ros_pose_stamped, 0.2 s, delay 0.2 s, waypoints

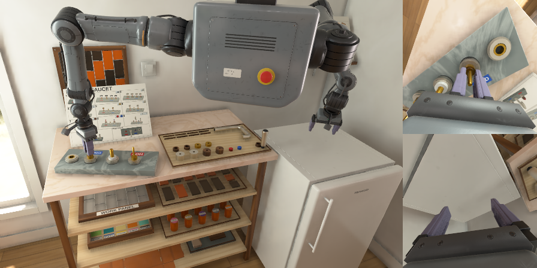R 389 -359 188, 47 0 -88, 0 100 0, 94. L 50 664 86, 0 0 -100, 53 85 0, 20. Base. Camera -861 -42 766, 86 18 -48, 23 -97 4
right_pose: {position: {x: 0.3894, y: -0.3587, z: 0.1885}, orientation: {x: 0.002, y: 0.971, z: 0.001, w: 0.241}}
right_gripper: {position: 0.0940}
left_pose: {position: {x: 0.0504, y: 0.6641, z: 0.0856}, orientation: {x: -0.277, y: -0.961, z: -0.001, w: 0.000}}
left_gripper: {position: 0.0201}
base: {forward: 0.0000, left: 0.0000, turn_left: 0.000}

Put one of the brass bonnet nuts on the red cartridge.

right_pose: {position: {x: 0.3894, y: -0.3587, z: 0.1885}, orientation: {x: 0.002, y: 0.971, z: 0.002, w: 0.238}}
left_pose: {position: {x: 0.0510, y: 0.6635, z: 0.1052}, orientation: {x: -0.277, y: -0.961, z: -0.002, w: 0.000}}
left_gripper: {position: 0.0220}
base: {forward: 0.0002, left: -0.0006, turn_left: 0.000}
